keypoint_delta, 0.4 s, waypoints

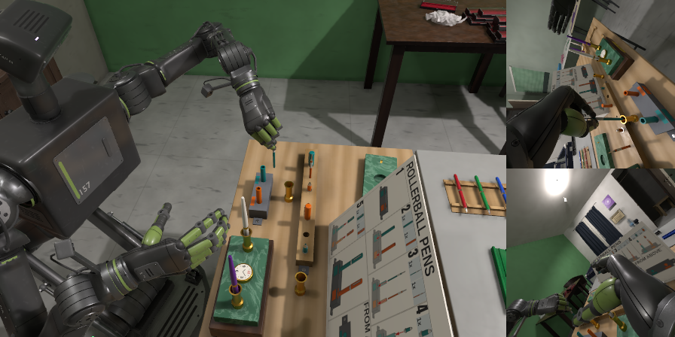R -134 512 423, 41 0 91, 89 -24 -40, 96, tips 15 -12 123, 21 106 124, 4 106 125, -13 107 122, -28 104 102. L 17 602 710, 52 86 -4, 4 2 100, 0, tips 15 -38 125, 17 -55 126, 6 -43 69, -10 -40 62, -21 -40 56. Camera 801, -3 69 72, 100 5 0

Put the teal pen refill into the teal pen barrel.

R500500501 L473502541499501487493500479t501496499i501504499m500500500r500500500l500500500
